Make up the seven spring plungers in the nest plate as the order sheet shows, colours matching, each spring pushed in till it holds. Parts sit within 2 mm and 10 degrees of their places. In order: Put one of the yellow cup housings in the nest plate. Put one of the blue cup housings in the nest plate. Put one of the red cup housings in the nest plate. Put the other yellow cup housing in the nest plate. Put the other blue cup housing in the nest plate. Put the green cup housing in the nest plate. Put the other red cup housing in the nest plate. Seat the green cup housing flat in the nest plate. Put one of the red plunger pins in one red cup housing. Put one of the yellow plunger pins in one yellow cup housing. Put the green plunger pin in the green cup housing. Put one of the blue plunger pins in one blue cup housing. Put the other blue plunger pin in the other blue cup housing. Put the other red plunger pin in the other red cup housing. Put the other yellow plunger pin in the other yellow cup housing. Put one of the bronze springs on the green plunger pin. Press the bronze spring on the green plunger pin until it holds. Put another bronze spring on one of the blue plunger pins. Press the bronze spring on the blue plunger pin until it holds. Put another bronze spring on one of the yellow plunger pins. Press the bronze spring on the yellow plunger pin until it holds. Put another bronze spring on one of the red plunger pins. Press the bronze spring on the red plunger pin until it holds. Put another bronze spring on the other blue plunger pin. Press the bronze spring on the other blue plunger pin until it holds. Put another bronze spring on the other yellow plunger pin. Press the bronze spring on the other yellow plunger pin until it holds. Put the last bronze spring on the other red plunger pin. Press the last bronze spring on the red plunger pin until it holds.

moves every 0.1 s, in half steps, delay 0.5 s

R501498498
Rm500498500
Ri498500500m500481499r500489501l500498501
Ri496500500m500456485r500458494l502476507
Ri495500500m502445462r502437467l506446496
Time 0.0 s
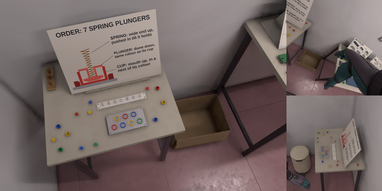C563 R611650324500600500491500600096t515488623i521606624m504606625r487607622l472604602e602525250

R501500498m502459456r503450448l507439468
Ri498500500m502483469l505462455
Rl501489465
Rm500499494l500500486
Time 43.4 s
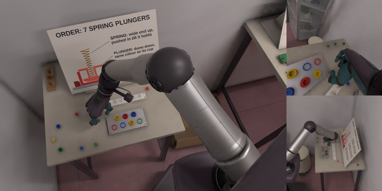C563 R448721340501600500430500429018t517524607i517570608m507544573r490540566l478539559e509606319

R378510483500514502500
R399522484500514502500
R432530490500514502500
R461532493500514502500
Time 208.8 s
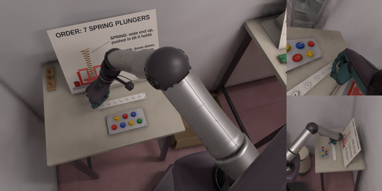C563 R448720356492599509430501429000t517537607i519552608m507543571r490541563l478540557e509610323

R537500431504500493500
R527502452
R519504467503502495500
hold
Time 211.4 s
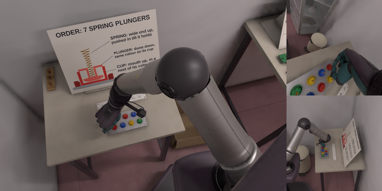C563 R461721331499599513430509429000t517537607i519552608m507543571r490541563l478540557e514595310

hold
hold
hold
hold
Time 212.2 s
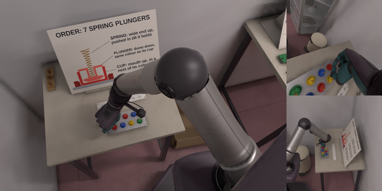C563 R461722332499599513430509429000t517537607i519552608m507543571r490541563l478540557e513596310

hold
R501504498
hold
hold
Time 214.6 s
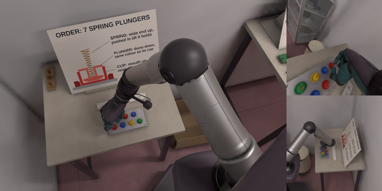C563 R463723333491599495431490429004t517533607i518561608m506543574r490541566l479539559e516601321

R502498500
R502494500
R502486500
R503480497
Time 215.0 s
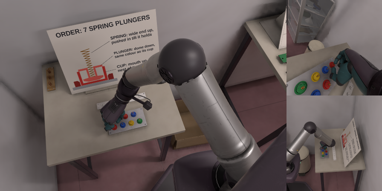C563 R463724333491599495431490429003t517533607i518561608m506543574r490541566l478539560e515602321

R503482497
Ri499500500
hold
Ri500499500
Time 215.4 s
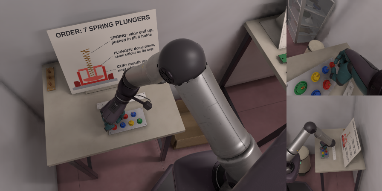C563 R463724333491599495431490429003t517533607i518561608m506543574r490541566l478539560e515602321

hold
hold
hold
hold
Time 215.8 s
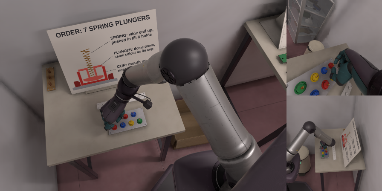C563 R463722333491599495431490429004t517533607i518561608m506543574r490541566l478539560e516601320

hold
R500490500t500490500i499510499
R498478500
R491460504501504498500
R480448509501508496500
R456446521503512495500
R436452532504514493500
R425466537504516491500
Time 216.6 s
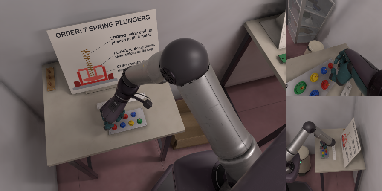C563 R463721333491599495431490429011t517528607i518566608m506543574r490541566l478539560e516600320

R429478536504516491500
R443488528504518491500
R460492520504516493500
R476494512505512495500
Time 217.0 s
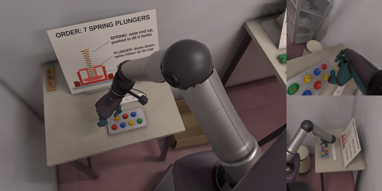C563 R459714336493600496427492432018t517524607i517570607m506543574r490541566l478539560e517597316

hold
hold
hold
R501498498
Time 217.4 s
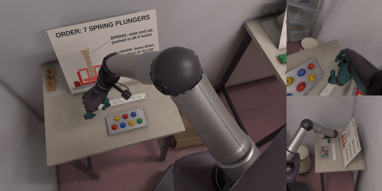C563 R448710342498600498421498439018t517524607i517571607m506543574r490541566l478539560e512600314

hold
hold
hold
hold
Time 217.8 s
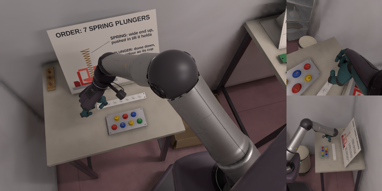C563 R446710343500600500419500442018t517524607i517571607m506543574r490541566l478539560e510600312

hold
hold
hold
hold
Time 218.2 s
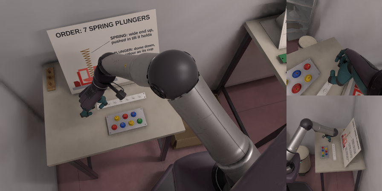C563 R445710343500600500419500442018t517524607i517571607m506543574r490541566l478539560e510600312

hold
hold
hold
hold
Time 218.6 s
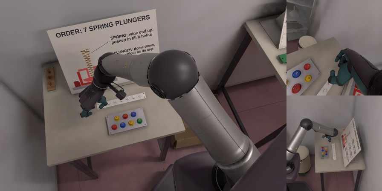C563 R445710343500600500419500442018t517524607i517571607m506543574r490541566l478539560e510600312

done
